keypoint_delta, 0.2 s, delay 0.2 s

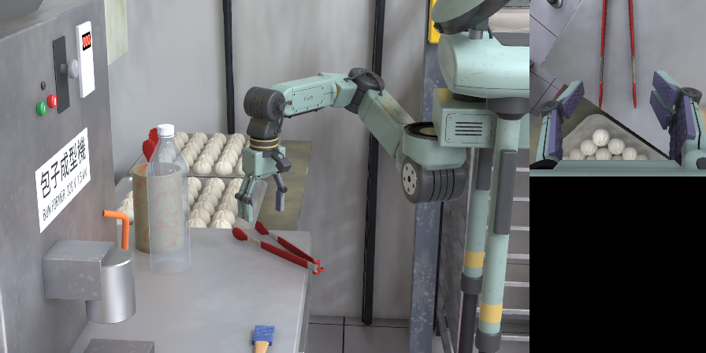R -5 680 1867, -2 100 2, -80 0 -60, 84. Camera 763, 0 31 95, 100 0 0

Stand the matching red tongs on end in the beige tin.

R500505500499501501500500500
